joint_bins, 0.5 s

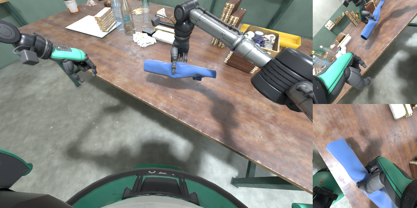R joints 80 14 -70 61 68 -96 44, 552 -47 153, -57 1 -82, 82 -2 -57, 28, tips 20 18 125, 19 63 127, 4 58 127, -13 55 122, -28 52 109. L joints 30 84 -25 114 99 -58 -23, 445 304 193, -1 -1 -100, -70 72 0, 20, tips 15 -22 124, 16 -72 125, 6 -43 74, -10 -41 66, -21 -39 60. Torso joints 284. Base. Head 4 52. Camera 111 6 526, 55 4 -84, 6 -100 0

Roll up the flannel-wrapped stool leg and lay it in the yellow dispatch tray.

128 127 128 127 128 128 128 34 128 128 128 128 128 128 128 128 128 128 128 128 128 128 128 127 129 128 127 130 129 126 54 128 128 128 128 128 128 128 128 128 128 128 128 128 128 128 128 128 131 129 128 128
